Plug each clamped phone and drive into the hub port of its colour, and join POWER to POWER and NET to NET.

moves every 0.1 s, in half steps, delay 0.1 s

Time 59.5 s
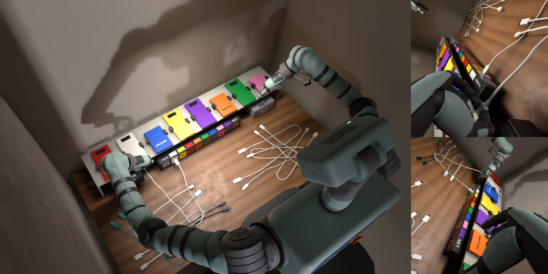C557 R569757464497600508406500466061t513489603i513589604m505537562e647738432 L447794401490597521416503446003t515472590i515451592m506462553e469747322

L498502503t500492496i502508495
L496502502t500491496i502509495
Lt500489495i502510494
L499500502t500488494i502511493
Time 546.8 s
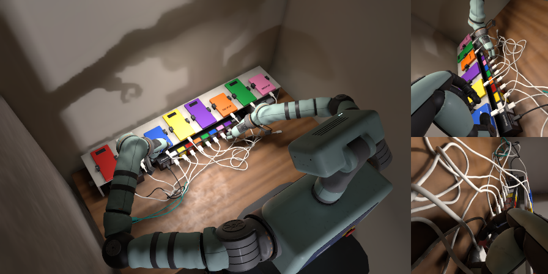C557 R537811453474588539417500444009t515524590i515555592m505536562e632742438 L467757394494600506435501424009t515476590i514445592m505464562e451723304

R501502498t500503500i501495500
R499500502t500502500i500495500
R498500503t500502500i500495500
R497500505t500502500i501495500
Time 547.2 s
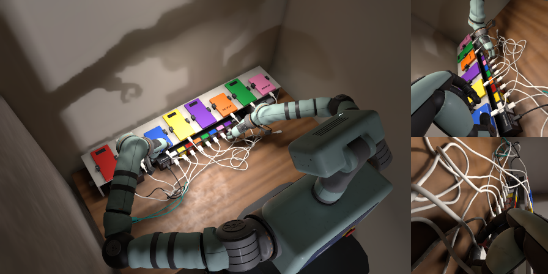C557 R537811453474588539417500444003t515527590i515549592m505536562e632742438 L467757394494600506435501424009t515476590i514445592m505464562e451723303

R494502508t500501499i501496498
R495502511t500510495i503488493m500500498
R497500512t500518490i504481486m500500497
R495502514t500520488i505480484
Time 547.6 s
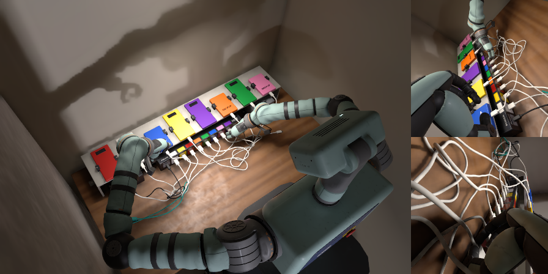C557 R537811453474588539417500444001t518528589i515548592m506536562e631742438 L467757394494600506435501424009t515476590i514445592m505464562e451723304

R493500517500500500500t500519489m500500497
R495500518i505479484m500500497
hold
R495502518m500500497
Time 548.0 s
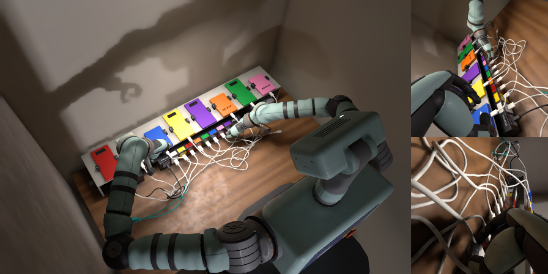C557 R536811453474589538418500443000t519530589i516548592m506537558e630742438 L467757393494600506435501424009t515476590i514445592m505464562e451723304

hold
hold
R498502513t499516491i504481486
R502502508t497508496i502490493m500500502
R504502505t495498501i499502498m500500505
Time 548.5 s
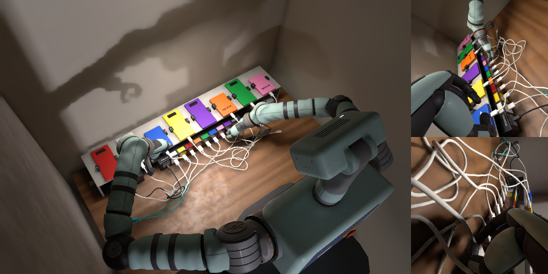C557 R536811453473588538418500443000t520530589i516548593m506537555e630742438 L467757393494600506435501424009t515476590i514445592m505464562e452723304

R505502503t495494502i499507499m500500505
R504498501t494492502i498508499m500500505
R503492499t494491502i498507500
R503480495500506500500t494493501i498505500
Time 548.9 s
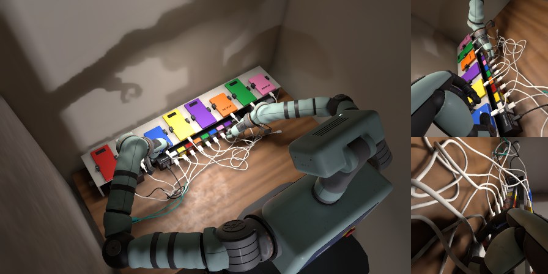C557 R537811453474588539417500444004t518528589i516553591m506536561e631742438 L467757394494600506435501424009t515476590i514445592m505464562e451723304

R508470488498514499500t497497500i498502500
R521464473498524499500t499500500i500499500
R533462462497536498500t501501500i500498500
R544462460497550498500t501502500
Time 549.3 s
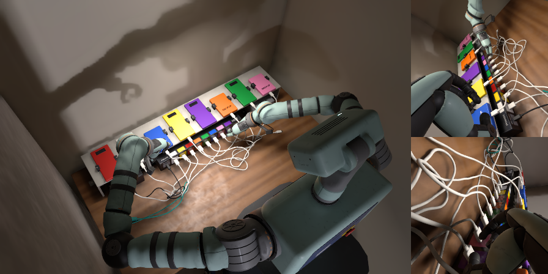C557 R539805451478589541412500453012t513522590i514557591m506536562e636740438 L467758394494600506435501424009t515476590i514445592m505464562e451723304

R549464463496560499500t501502500
R554472474496564499500t501501500i500499500
R556480482496566499500
R558488489494566501500
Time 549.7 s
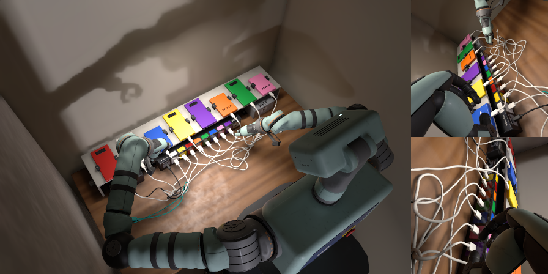C557 R550797443498590543400500494010t514524590i514556591m506536562e647748430 L467757394494600506435501424009t515476590i514445592m505464562e452723304

R563492497494566501500
R568498507494564501500
R570502514493564503500
R574506524493562503500
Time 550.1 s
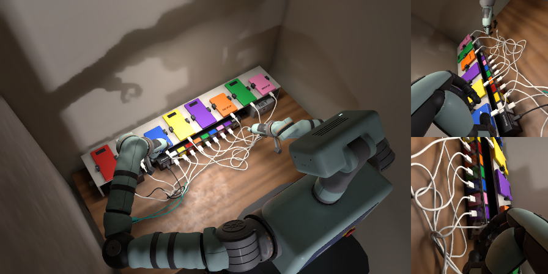C557 R565794443516592535409499542009t514524590i515555591m506536562e653756422 L467757394494600506435501424009t515476590i514445592m505464562e451723304

R576510535494560501500e524514473
R576516542496560502500e521512476
R573522545496558502500e515514474
R566524545496554502500e507514478
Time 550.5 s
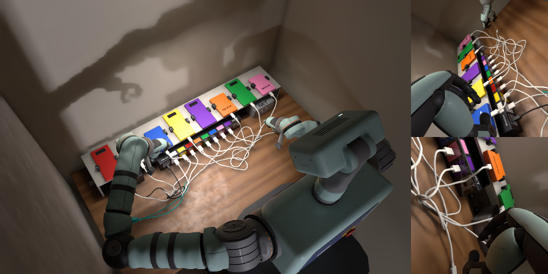C557 R581795450526594521438499579009t514524590i515555591m506536562e658760415 L467757394494600506435501424009t515476590i514445592m505464562e451723304

R555526540498548503500e501514484
R539522529499534502500
R524514519498520499500
R512510508
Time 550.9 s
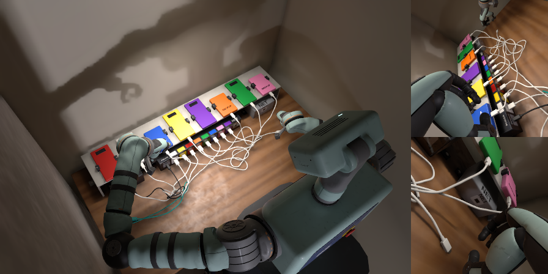C557 R593799458529595510469500595009t514524590i515555591m506536562e660762411 L467758394494600506435501424009t515476590i514445592m505464562e451723304

R503506499500502500500
hold
hold
R494530501500504500500t500498500i500502500
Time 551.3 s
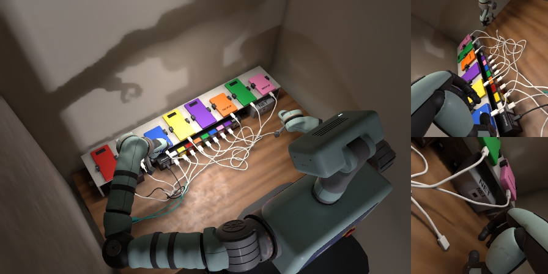C557 R595800459530595508473500596009t514524590i515555591m506536562e659763411 L467757394494600506435501424009t515476590i514445592m505464562e451723304

R489560505499508502500
R487570505501510503500
R489564505501508503500
R494548501e487504501
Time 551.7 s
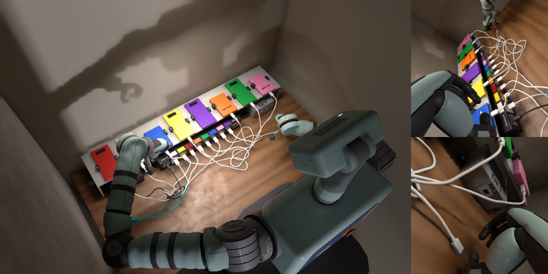C557 R593811460530595506478500598012t514522590i514557591m506536562e655766410 L467757394494600506435501424009t515476590i514445592m505464562e451723304

R498530499
R501518498
R501512498
R500506500500502500500
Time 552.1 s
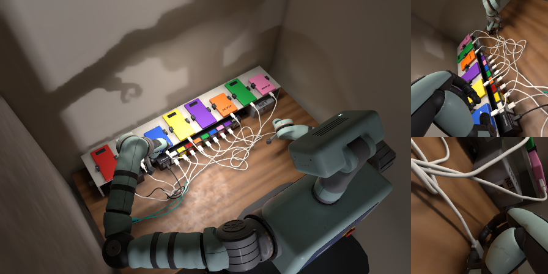C557 R592818461529595506480500598012t514522590i514557591m506536562e654767410 L467757394494600506435501424009t515476590i514445592m505464562e451723304

hold
R501504498
hold
Rt501503500i500498501
Rt500505500i500496501
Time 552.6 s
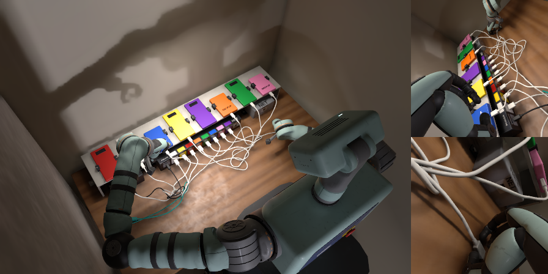C557 R592819461529596506480500598012t514522590i514557591m506536562e653767409 L467757394494600506435501424009t515476590i514445592m505464562e451723304

hold
Rt500503500i500496500
Ri500496500
Rt500501500i500496500
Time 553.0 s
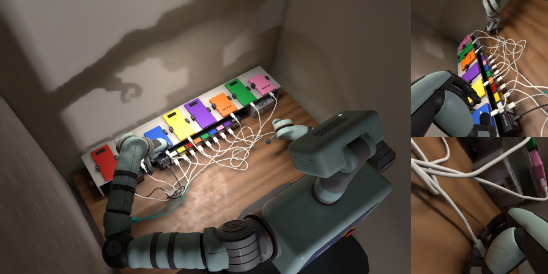C557 R592819461529596506480500598006t514526590i515553591m506536562e653767409 L467757394494600506435501424009t515476590i514445592m505464562e451723304

Rt500502500i500496501
Ri500496501
Rt500500499i500499500
Rt501505497i501495497m500500498
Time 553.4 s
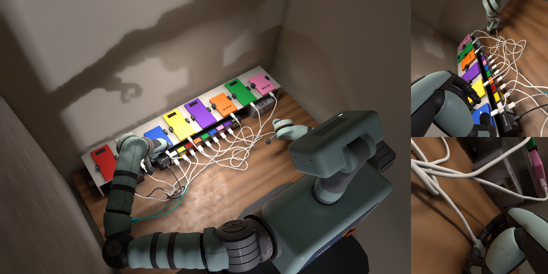C557 R591818461529596506480500598003t514527591i515550592m506536562e653767409 L467757394494600506435501424009t515476590i514445592m505464562e451723304

Rt502510494i502491494m500500497
Rt502511494i502490494
Rt501512495i502489495m500500497
R501500498m500500497
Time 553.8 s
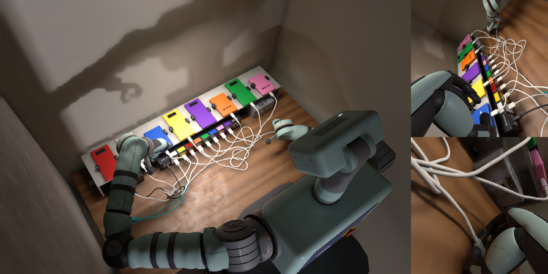C557 R592819461529596506480500598002t515528589i515549590m506536559e653767409 L467757394494600506435501424009t515476590i514445592m505464562e451723304

R501492498i502488494
R503480499t501510496i502490495m500500497
R503472499t500505497i500493496
R501482498t501503498i497495497m500500497
